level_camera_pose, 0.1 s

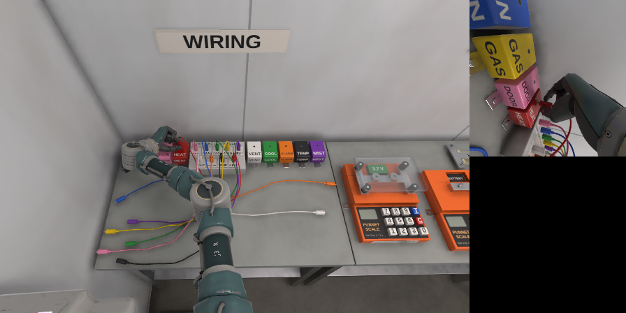R -208 842 600, 68 69 24, -27 -6 96, 5, tips 14 32 125, 17 59 126, 7 45 63, -10 43 56, -22 42 51. Base. Camera 910, 1 84 54, 100 -1 0
R448710400568569524473494596005t500500500i500500500m500500500r500500500l500500500 B500500500

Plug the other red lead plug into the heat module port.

R449710401567571521473497596012t501494500i499507500m500499503r500498502l500499502
